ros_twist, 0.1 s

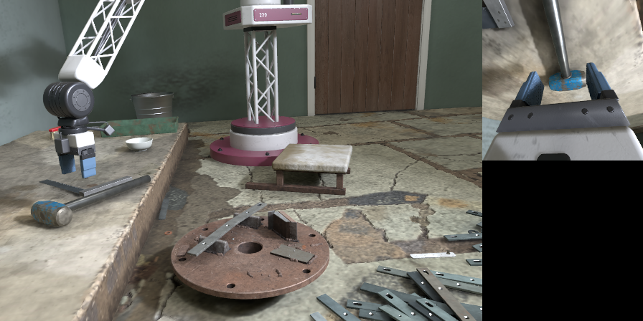R 770 -829 114, 2 -3 -100, 77 64 0, 74. Camera 1886 -723 404, -92 29 -27, 31 95 -5

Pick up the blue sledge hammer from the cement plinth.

twist: {linear: {x: -0.002, y: 0.012, z: -0.050}, angular: {x: 0.00, y: 0.00, z: 0.00}}
gripper: {position: 0.067}
